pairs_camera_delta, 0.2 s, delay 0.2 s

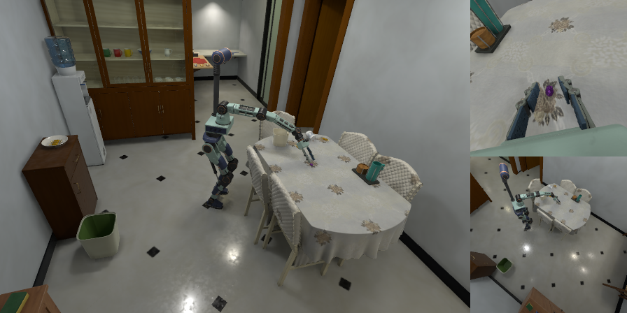R 677 24 2220, 45 89 -10, -77 32 -56, 50. Base. Camera 2031, 6 -83 -55

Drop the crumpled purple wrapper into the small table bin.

position x=+4 y=+24 z=+23 rotation rx=-2.3 ry=+1.1 rz=-1.7 grip=-9 | base forward=+0 left=+0 turn_left=+0.0
